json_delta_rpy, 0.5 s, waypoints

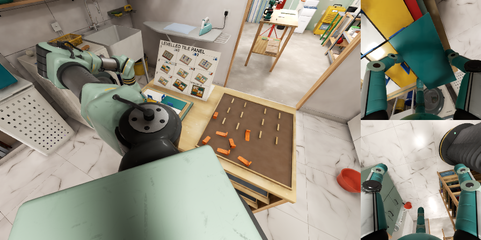R 344 -476 268, 0 0 -100, 0 100 0, 142, tips 0 -82 147, 71 41 147, -71 41 147. L -3 719 75, -4 -3 -100, -73 -69 5, 82, tips 0 62 146, 38 -23 146, -35 -23 146. Base. Head 71 50. Camera 47 74 642, 21 61 -76, 95 -33 0

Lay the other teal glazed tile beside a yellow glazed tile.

{"right": {"position": {"x": 0.0, "y": -0.1, "z": 0.0}}, "left": {"position": {"x": 4.9, "y": 0.3, "z": -24.8}, "rotation": {"roll": -0.7, "pitch": -0.2, "yaw": 0.0}, "grip": 0.47, "thumb": {"thumb_x": 0.0, "thumb_y": -26.1, "thumb_z": -1.5}, "index": {"index_x": -4.6, "index_y": 16.8, "index_z": -3.0}, "middle": {"middle_x": 4.8, "middle_y": 18.1, "middle_z": -3.7}}, "base": {"forward": -0.2, "left": 0.1, "turn_left": 0.0}, "head": {"pan": -0.1, "tilt": 0.0}}
